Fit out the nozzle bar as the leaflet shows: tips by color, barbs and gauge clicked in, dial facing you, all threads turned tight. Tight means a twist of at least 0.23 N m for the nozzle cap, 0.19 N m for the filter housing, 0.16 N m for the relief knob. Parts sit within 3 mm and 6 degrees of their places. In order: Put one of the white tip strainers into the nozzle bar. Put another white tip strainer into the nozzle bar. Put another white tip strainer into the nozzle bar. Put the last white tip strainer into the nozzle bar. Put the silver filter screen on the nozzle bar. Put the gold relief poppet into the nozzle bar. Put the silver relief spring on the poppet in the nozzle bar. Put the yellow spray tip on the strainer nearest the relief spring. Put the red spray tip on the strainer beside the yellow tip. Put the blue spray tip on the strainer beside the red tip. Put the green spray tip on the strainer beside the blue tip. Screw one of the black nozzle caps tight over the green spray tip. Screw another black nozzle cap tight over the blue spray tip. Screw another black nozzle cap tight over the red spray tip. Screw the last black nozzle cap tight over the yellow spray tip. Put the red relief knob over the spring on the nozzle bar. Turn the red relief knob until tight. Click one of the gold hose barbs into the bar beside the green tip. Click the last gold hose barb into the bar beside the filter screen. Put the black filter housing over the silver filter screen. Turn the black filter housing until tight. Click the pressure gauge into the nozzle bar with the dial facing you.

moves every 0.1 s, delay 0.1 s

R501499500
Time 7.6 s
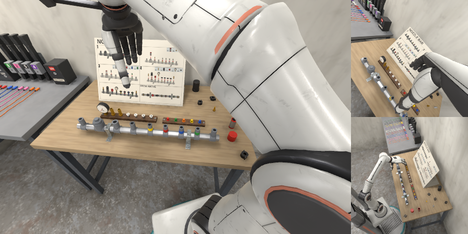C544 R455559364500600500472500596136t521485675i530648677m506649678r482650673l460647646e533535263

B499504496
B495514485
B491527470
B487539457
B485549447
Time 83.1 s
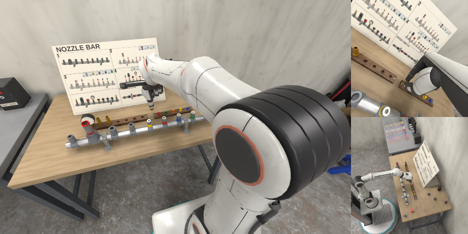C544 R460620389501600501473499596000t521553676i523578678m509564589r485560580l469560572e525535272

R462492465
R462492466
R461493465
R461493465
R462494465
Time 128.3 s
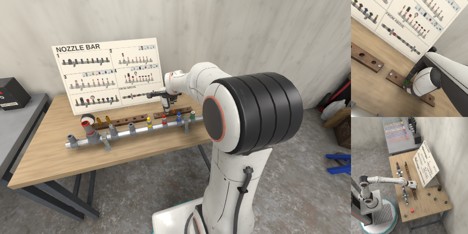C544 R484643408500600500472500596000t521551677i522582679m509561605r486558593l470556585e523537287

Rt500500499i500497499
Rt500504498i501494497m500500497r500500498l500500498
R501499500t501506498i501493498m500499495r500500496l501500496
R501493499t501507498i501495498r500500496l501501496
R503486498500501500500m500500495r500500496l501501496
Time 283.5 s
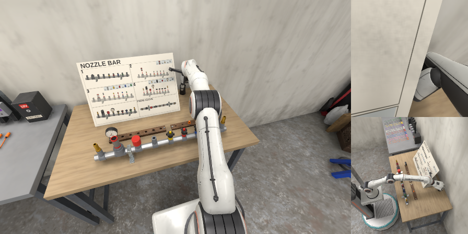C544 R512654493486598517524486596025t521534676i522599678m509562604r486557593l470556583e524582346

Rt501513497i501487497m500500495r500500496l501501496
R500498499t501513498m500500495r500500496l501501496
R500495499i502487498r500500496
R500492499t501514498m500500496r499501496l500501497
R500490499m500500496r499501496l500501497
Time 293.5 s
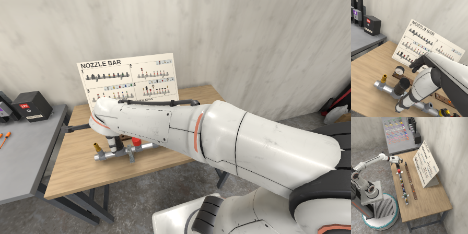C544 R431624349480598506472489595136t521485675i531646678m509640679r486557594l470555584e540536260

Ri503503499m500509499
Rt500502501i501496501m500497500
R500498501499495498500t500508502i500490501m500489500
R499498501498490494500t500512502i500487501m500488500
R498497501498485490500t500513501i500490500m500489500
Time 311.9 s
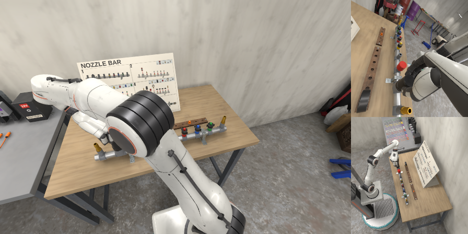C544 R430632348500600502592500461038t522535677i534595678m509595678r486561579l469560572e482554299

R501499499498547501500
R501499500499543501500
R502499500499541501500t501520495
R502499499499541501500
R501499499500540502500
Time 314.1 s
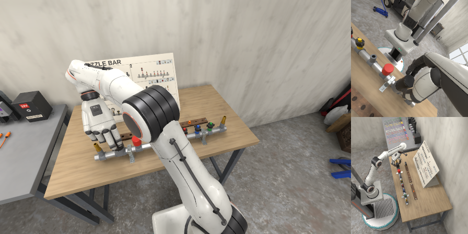C544 R430633348499600500562501422053t521530677i533603678m509603678r486558588l469557579e484556306

R500499499501453499500r500500503l501500502
R501499499501450498500r500500503l501500502
R501499498501448498500r500499502l500500502
R501498499501448499500r500499502l500500502
R501498499501449499500
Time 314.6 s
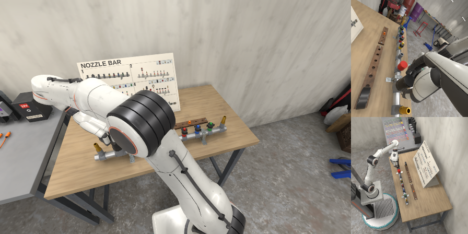C544 R430633349499600500600501503052t521530677i533603678m509604678r486558593l469557583e485549293

R501498499501448499500r500499501l501499501
R500498499501449500500l501499501
R501498499501448500500l501499501
R501498498501449500500
R501497498501449501500
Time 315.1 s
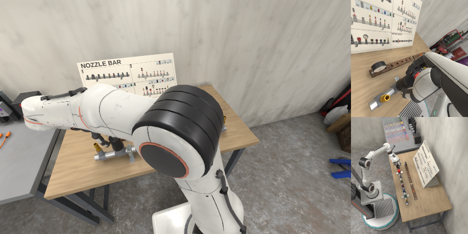C544 R430633349501600499553500585052t521530677i533603678m509604678r486557594l470555584e506538278

R501497499500451501500
R501498499501452501500
R501499499501457502500
R502498499500463502500
R502498500500467502500
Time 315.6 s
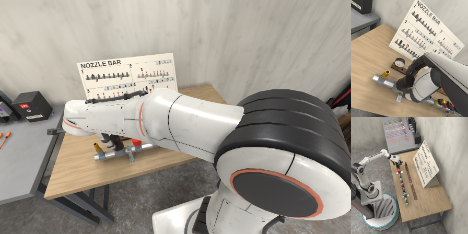C544 R429633348501600499472501596052t521530677i533603678m509604678r486557594l470555584e526535269

R502498500501472502500
R502498500501477502500
R502498501500480501500
R502499501500482501500
R501499501500482501500
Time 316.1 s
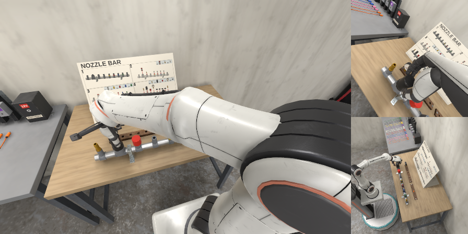C544 R429633348501600500433501574052t521530677i533603678m509604678r486557594l470555584e531535266

R501499501500481501500
R501499501499481501500
R502499500499481501500
R502500500499481501500
R501499501500482501500
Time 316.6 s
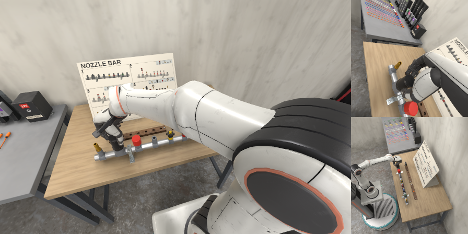C544 R430633348501600500411501545052t521530677i533603678m509604678r486557594l470555584e528534268

R501499501500481501500
R501500500499476500500
R501499500499473500500
R501499501499472500500
R501500500499468500500
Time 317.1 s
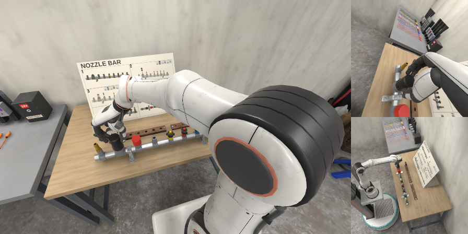C544 R429632348500600501400500500052t521530677i533603678m509604678r486557594l470555584e522535276

R501501500499463500500
R501500500498458500500
R501500500498454499500
R501501500499451499500
R501501500499450499500
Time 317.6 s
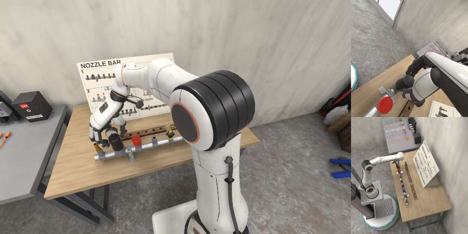C544 R429632348499600502432500427052t521530677i533603678m509604678r486557594l470555584e508541295

R501500500498456498500
R501500500498475497500
R501500499499492498500
hold
hold
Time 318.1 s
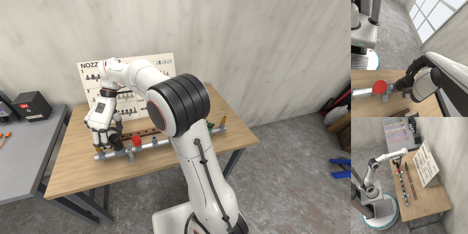C544 R429632348499600501468500405052t521530677i533603678m509604678r486557594l470555584e500547303

hold
Rt500501500i500498500m500499500
Rt500505500i500494500m500494500
Rt500505500i500494500
R501499500t500505500i500494500m500494500
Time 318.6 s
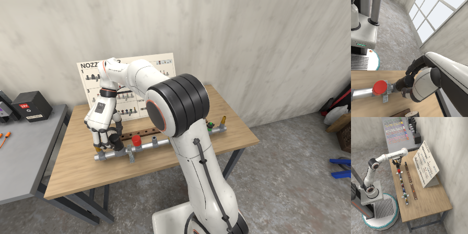C544 R429633348500600500467500405044t521533677i533598678m509599678r486557594l470555584e499547304

Rt500499500i500494500m500494500
Rt500499500i500498500m500494500
Rt500506499i500497499m500498499r500500499
R502499500500500500500t501515497i499494498m500496497r500500496l500501497
Rt502522495i499490497m499492496l501501496
R501499499500513500500r500500496
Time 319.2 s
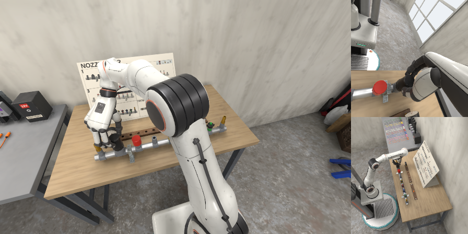C544 R429633348500600500467500406039t521535676i534595678m509596678r486557591l470556582e499547304

R501499499500533500500t502520495i499489497m500490497r500500496l501501496
R502498499500546501500m500491497r500500496
R502498499501550501500r500501496l500501497
R502498499501550501500r500501496l500501497
R502498499501546502500
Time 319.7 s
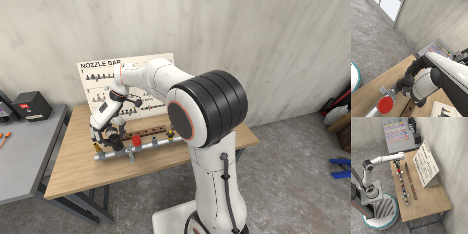C544 R429633348502600499410501457038t521536676i534595678m509595677r486558585l470558576e513538289

R502498499502542502500r499501496l500501497
R502497499502536501500
R501497499502531501500
R501498499502527501500r500502498l500501498
R502498499502525500500
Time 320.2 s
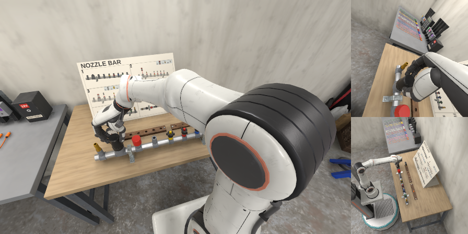C544 R429633348500600499403500526038t521536676i534595678m509596678r486559580l469559573e525535272

R501497499501523500500
R501497499501520500500r500502499
R501497499501519500500
R501497499501519500500
R501497499501520500500
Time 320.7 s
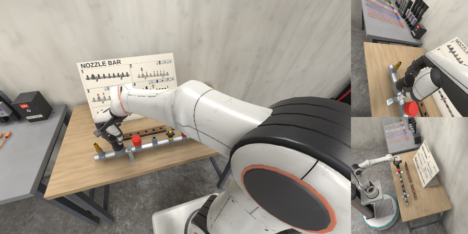C544 R430633348500600499420501560038t521536676i534595678m509596678r486561579l469560572e529535267

R501497499501520500500
R501497499501519500500
R500497498501519500500
R500497498501519500500t504520495i498489497
R500497499500519500500
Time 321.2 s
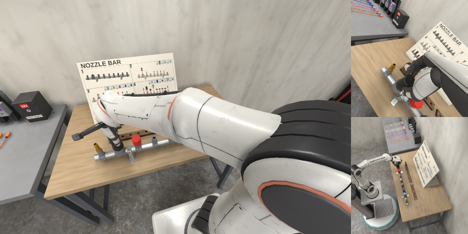C544 R429633348499600500444500583038t520536676i534595678m509596678r486561579l469560572e531535266

R500498499500523499500
R500497499500529499500
R500497499501533499500
R500498499501537499500
R500498499500544499500
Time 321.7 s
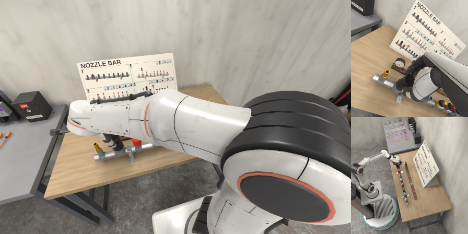C544 R430633349499600500505500600038t521536676i534596678m509596678r486561579l469560572e523535271

R500498499500549499500
R500498500500551499500
R500498500500551499500
R500498500499552499500
R501498500499551499500
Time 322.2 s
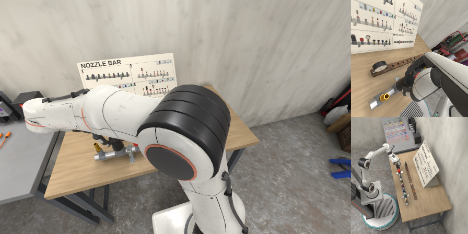C544 R430633349499600501580500561038t522536676i534596678m509596678r486561579l469560572e497541283

R501498500499551500500
R501498500499551500500
R502498500499551500500
R502499499499551500500
R502499499499552500500
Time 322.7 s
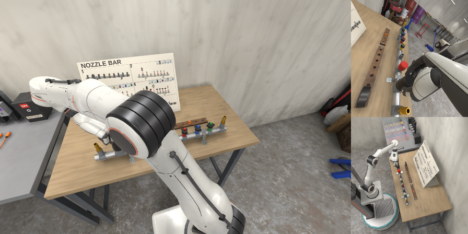C544 R430633348500600501595500469038t522536676i534595678m509595678r486561579l469560572e482553298

R502499499499550500500
R502499499499547501500
R502498499500543501500
R502498499500542501500
R502498499499541502500
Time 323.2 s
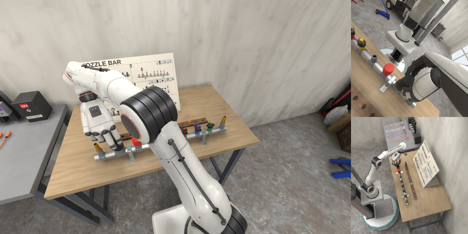C544 R430633348501600501538500407038t522536676i534595678m509595677r486561579l469560572e486555307

R502498499499531502500
R502498499499515502500
hold
R501498499500500501500
Rt503519496m500492498
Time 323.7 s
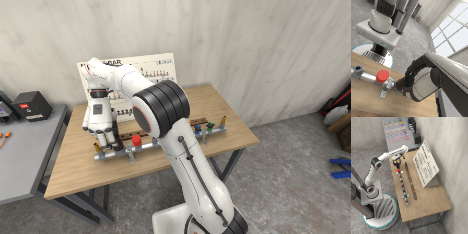C544 R429633348500600500510500401038t522536676i534595678m509595678r486561579l469560572e491553307

Rt501509498i499495499m500496499
Rt499500500i499500500m500500499
R502499499500499500500t500499500i500501500m500501500
Rt500499500i500502500m500502500
Rt500499500i500502500m500502500
R501499500500499500500t500497500i500503500m500503500
R501499499500488500500t500495500i500505500m500505500r500499502l500499502
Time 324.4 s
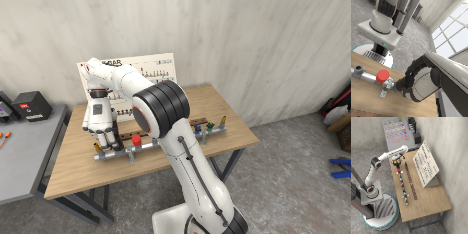C544 R430633348500600500511500401044t521532677i534598678m509598678r486561579l469560572e491553308

R501499499500472500500t500497500r500497509l501497508
R501499499500462500500t500499500i500503500m500503500r500498506l501498505
R501499499500458499500r500496506l501498507
R501500499501457499500t500501500r500497505l501499506
R500500499501456499500
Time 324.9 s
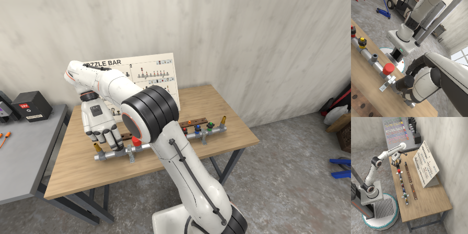C544 R430633348499600500566501425052t521529676i534603678m509603678r486557588l469556580e483556304

R501499499501452498500r500500503
R501499499501449498500r500501502l500500501
R501498499501449499500r500501502
R501498499501449499500
R501498499501449499500r500501501
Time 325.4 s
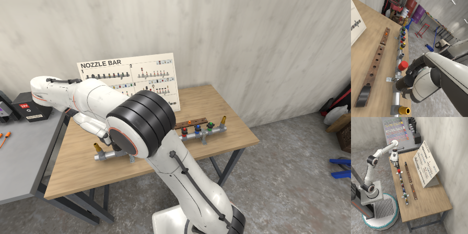C544 R430633349499600499599501516052t521530676i534603678m509603678r486557593l469556584e487548291

R501498499501448500500
R501497499501448500500
R501498498501448500500
R500498499501449501500
R501498499501450501500
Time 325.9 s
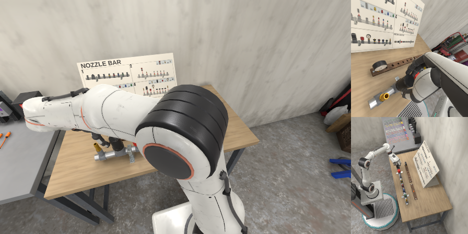C544 R429633349501600499542500591052t521530676i534603678m509603678r486557593l469556584e509537277

R501498499501450501500
R501498499501455501500
R502498499501462502500
R502498499500465502500
R502498500500470501500
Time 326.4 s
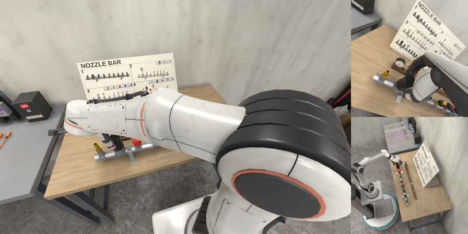C544 R429633348501600500469501595052t521530676i534603678m509603678r486557593l469556584e528534268

R501498501500477502500
R501499501500480502500
R502499500500481501500
R502499500500481501500
R502499501500481501500
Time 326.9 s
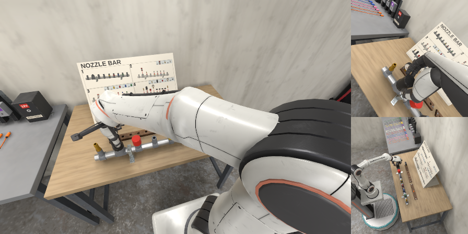C544 R429633348501600500429501571052t521530676i534603678m509603678r486557593l469556584e530535266

R502499501500481501500
R501499501500481501500
R501499501500481501500
R501500501499481501500
R501499500499481501500
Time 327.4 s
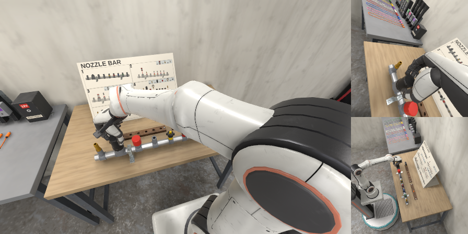C544 R429633348501600501410500544052t521530676i534603678m509603678r486557593l469556584e528534269

R501499500499478500500
R501499500500474500500
R501500501499472501500
R501500500499470501500
R501500501499464500500
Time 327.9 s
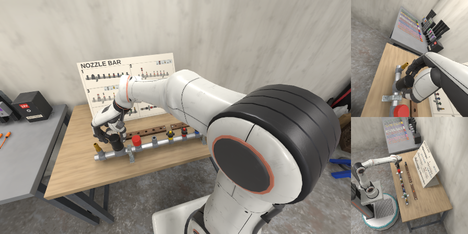C544 R429633348500600501400500498052t521530676i534603678m509603678r486557593l469556584e521535278

R501500500499460499500
R501501500499455499500
R501501500499451499500
R501501500498451498500
R501500500498452498500
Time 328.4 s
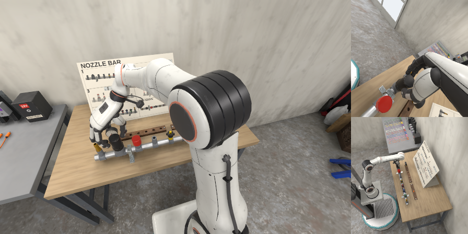C544 R429633348498600502435500424052t521530676i534603678m509603678r486557593l469556584e505543298

R501500500499469498500
R501500500499488498500
hold
hold
hold
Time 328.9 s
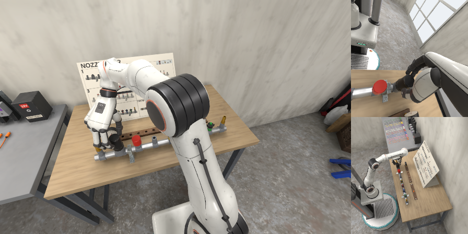C544 R429633349499600500468500405052t521530676i534603678m509603678r486557593l469556584e499547304

hold
Rt500504500i500495500m500496500
Rt500505500m500495500
Ri500495500m500495500
Rt500504500i500495500m500495500
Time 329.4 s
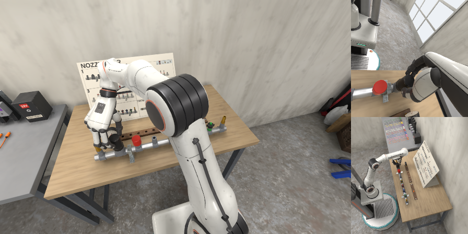C544 R429633349500600500468500405043t521534677i534598678m509598678r486557593l469556584e499547304

Rt500499500i500495500m500495500
Rt500502500i500498500m500499500
Rt501514497i499494498m500495498r499500498l501500498
Rt502526494i498489497m500490496r499500496l501501496
R502499499500508500500t503530491i498486496m500487495r500500496
R502499499500527500500r500500496l501501496
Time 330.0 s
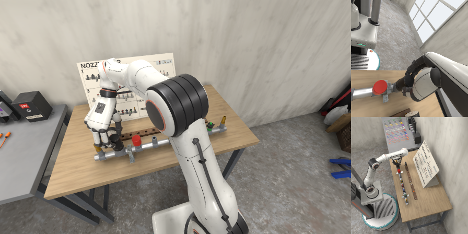C544 R429633348500600500458500409038t521536676i534595678m509595677r486557589l470557580e500547303

R502499499500542500500t503530492i498484496m499486495r500501496l501501497
R502498499501550501500t503529492r500501496l500501497
R502498499501551501500r500501496l500501497
R502498499501547502500
R502498499502543502500r500501496l500501497
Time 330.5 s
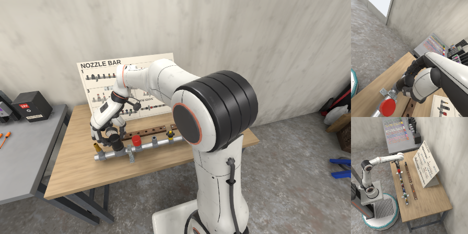C544 R429633348501600499405501467037t520536676i534595678m508595677r486558584l469558576e515537286

R501498499502538501500
R501498499502532501500r499501497l500501497
R501498499502527501500
R501498499501526500500t504530492r499502498
R501498499501526500500
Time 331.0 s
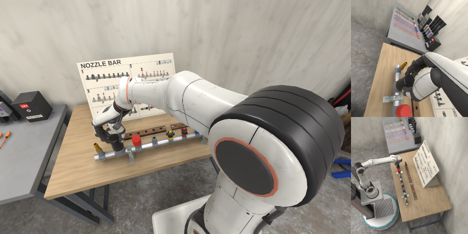C544 R429633348500600499404501527037t520536676i534595678m508595677r486559580l469560572e525535272

R501498499502523500500
R501498499502520500500
R501498499501519500500
R501498499501519500500
R501498499501519500500
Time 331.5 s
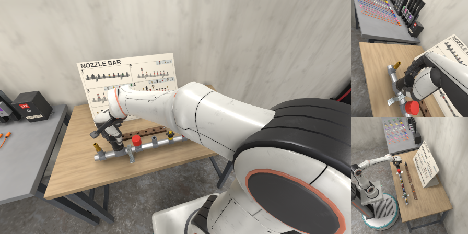C544 R430633348500600499422500562037t521537676i534595678m508596678r485560579l469560572e530535266

R500498499500519500500
R500498499500520500500
R500498499501520500500
R500498499501520500500
R500498499501520499500
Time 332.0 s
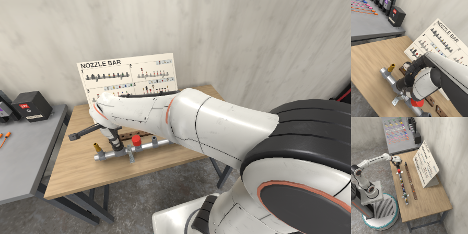C544 R429633348499600499450500586037t520537676i534595678m508596678r485560579l469560572e530535267

R500498499500523499500t506529492r500501500
R500498499500531499500
R500498499500538499500
R500498499501542499500
R500498499501546499500
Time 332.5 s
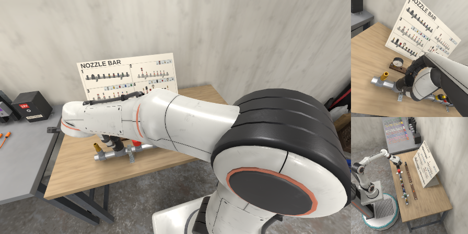C544 R430633349499600500518500598037t522537677i534596678m508595678r486561579l469560572e519535272

R500498500500549499500
R500498500499552499500
R500499500499554499500
R501499500500555499500
R501499499499544499500
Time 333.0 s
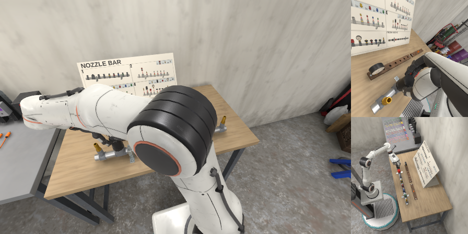C544 R430633349500600501591500541036t513538676i535595678m508596678r486561579l469560572e494543285

R501499499499524500500t513529492m500485495
R501499499499507500500t517528492i496484495
hold
Rt520529492
Rt511516497i497491498m499492498
Rt501502500i500499500m500499500
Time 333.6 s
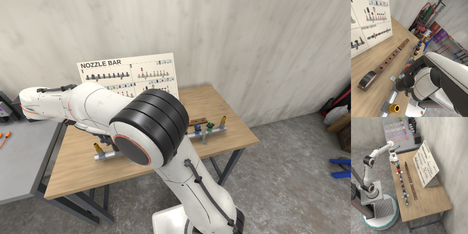C544 R429633348500600500595500531037t512538676i535595678m509596678r486561579l469560572e489546288

Rt500499500i500501500m500501500
Rt500498500i500501500m500501500
R501499500500500500500t501498500i500501500m500502500
Rt500498500i500502500
Rt504493500i499508499m500507499r500499502l500499502
Rt507494500i498507499m500505499r500497509l501497507
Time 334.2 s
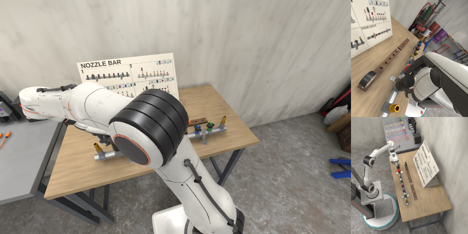C544 R429633349500600500595500531043t511534676i536598678m509599678r486561580l469560572e489546288

R502495499t507497501i498504500m500503500r500499507l501498505
R501488499t505500500i499500500r500499504l501498507
R501480500500499501500t503501500r500500503l500500504
R501474501500498500500t502500500i500499500l500500502
R498473505500492500500r500500503l501500502
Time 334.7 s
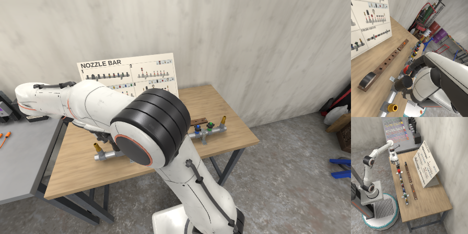C544 R430627349500600500595500532052t520530676i534603678m509604678r486558589l469557581e491545287

R494482510500482500500r500500503l501500502
R491493516500474500500t501500500r500500503
R490502518500470500500r500499502l500499502
R489507519501468500500r500499502
R489509519501468501500l501499501
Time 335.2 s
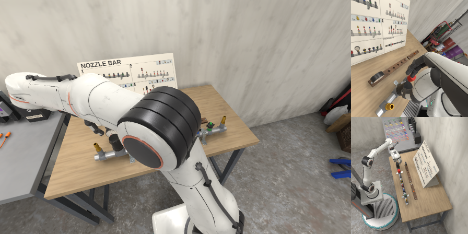C544 R425622356501600499574500568052t521530676i534603678m509604678r486558593l469556584e496542285

R489512519501467501500
R489514519501467501500
R489515519501468502500
R489516519501468502500
R490517519501468502500
